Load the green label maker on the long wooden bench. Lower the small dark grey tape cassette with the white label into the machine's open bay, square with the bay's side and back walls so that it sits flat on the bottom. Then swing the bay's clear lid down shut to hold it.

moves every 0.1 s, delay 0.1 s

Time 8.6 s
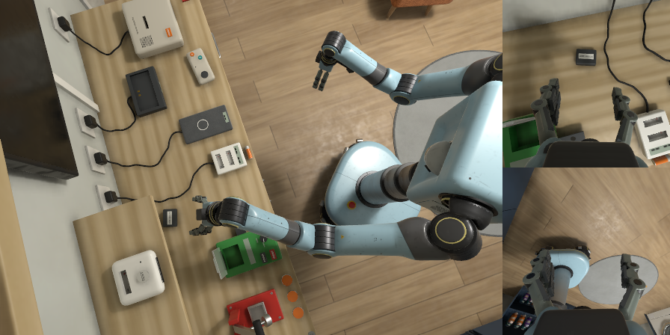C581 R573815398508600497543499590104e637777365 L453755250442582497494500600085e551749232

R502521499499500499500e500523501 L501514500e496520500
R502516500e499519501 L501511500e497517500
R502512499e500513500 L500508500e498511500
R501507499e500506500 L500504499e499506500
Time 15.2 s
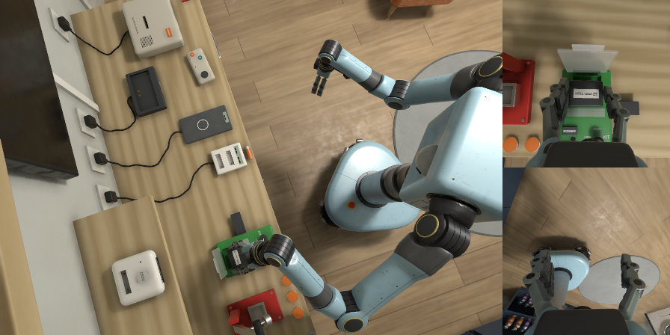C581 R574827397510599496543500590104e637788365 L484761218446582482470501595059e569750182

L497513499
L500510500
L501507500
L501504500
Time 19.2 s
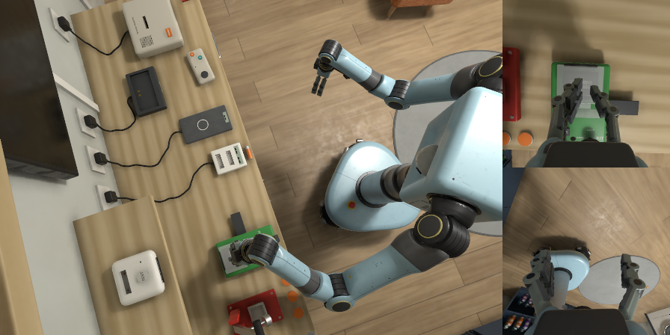C581 R574827397510599496543500590104e637788365 L483767221462591486467500594015e563756193

L502496502501500500504
L504488503500500501526
L506478503499500505500
L509471503497500508540
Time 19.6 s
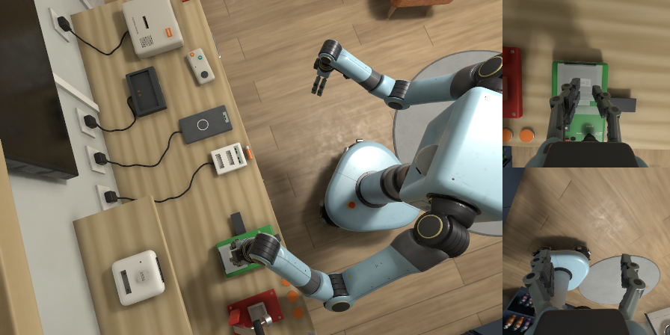C581 R574827397510599496543500590104e637788365 L484763222460591486467500594029e563756193

L510471503496500511530
L509474503496500513540
L509477503495500514500
L510478503495500514523
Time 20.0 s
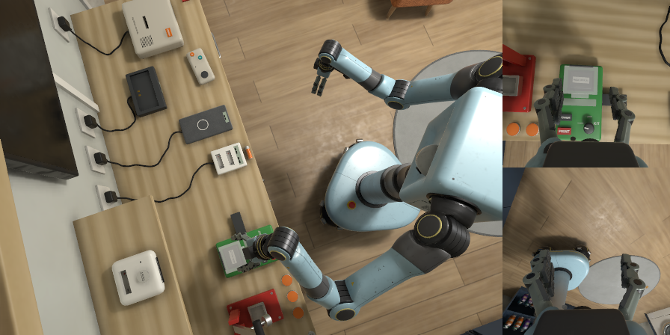C581 R574827397510599496543500590104e637788365 L488752223445582481467500594084e564752188

L508482503496500511500
L505486501498500508500
L503493501499501504500
hold
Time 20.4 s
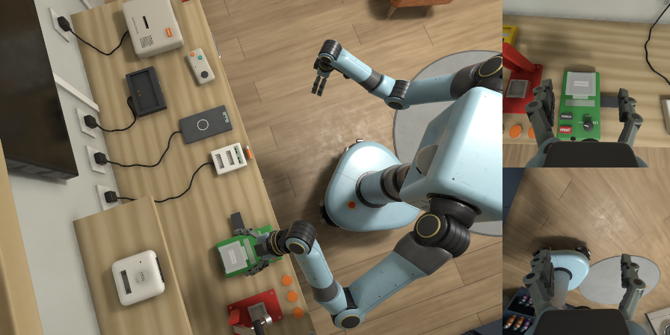C581 R574827397510599496543500590104e637788365 L491745224434571477467500594100e567749184

L500500500500500500500
hold
hold
hold
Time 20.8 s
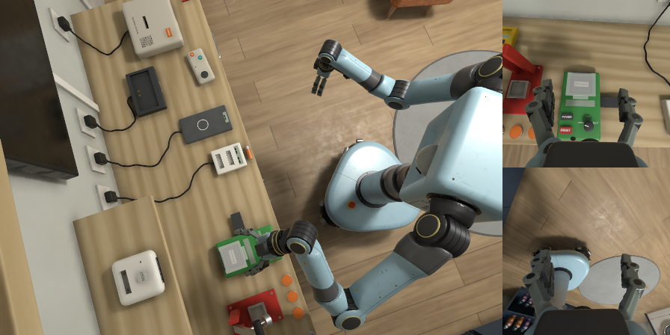C581 R574827397510599496543500590104e637788365 L491745224433571477467500594100e567749183

hold
hold
hold
hold
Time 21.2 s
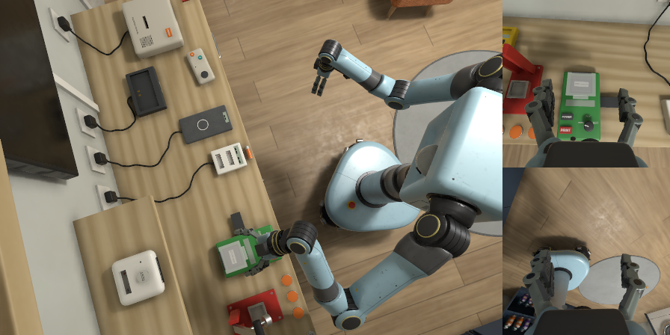C581 R574827397510599496543500590104e637788365 L491745224433571477467500594100e567749183

hold
hold
hold
hold
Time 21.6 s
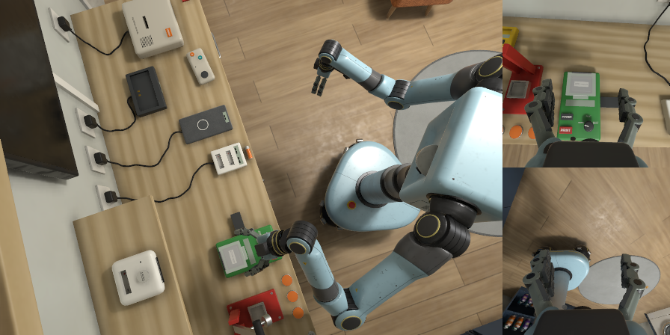C581 R574827397510599496543500590104e637788365 L491745224433571477467500594100e567749183

done
